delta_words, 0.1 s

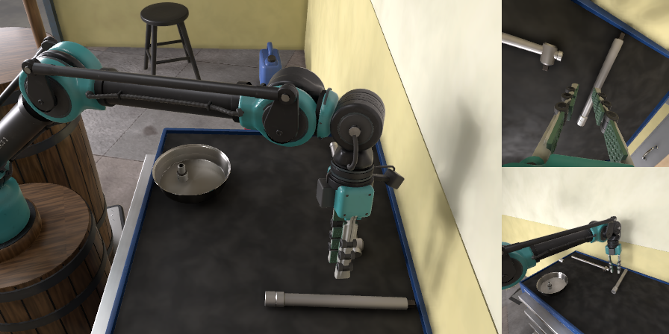R 150 655 513, -2 97 -22, 12 -22 -97, 29. Camera 1673, 0 66 75, 100 0 0

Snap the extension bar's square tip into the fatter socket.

R right 4 down 2 near 33 tipaway 2 cw 6 tipright 2
